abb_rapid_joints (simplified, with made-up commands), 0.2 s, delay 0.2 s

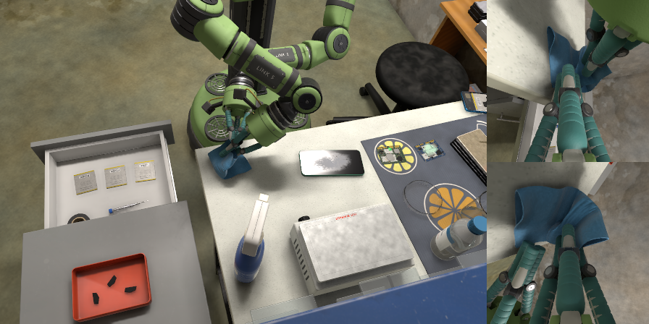R joints 96 16 -117 75 72 -107 -9, 555 -251 297, 8 -76 -64, 89 -23 39, 6. L joints 40 -12 -77 81 -31 -67 161, 524 -225 278, 91 -33 -27, 25 -9 96, 2. Torso joints 561. Camera 1010 -369 1051, -48 17 -86, 25 97 5
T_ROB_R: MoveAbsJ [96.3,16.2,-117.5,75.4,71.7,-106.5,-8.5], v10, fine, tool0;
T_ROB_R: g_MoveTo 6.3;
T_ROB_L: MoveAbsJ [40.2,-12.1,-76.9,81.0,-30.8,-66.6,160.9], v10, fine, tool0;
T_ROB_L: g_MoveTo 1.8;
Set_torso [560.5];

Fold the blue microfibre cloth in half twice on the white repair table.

T_ROB_R: MoveAbsJ [95.2,15.4,-117.4,74.4,71.4,-105.8,-8.6], v40, fine, tool0;
T_ROB_R: g_MoveTo 0.3;
T_ROB_L: MoveAbsJ [40.3,-12.1,-76.8,80.9,-30.6,-66.5,160.8], v10, fine, tool0;
T_ROB_L: g_MoveTo 0.0;
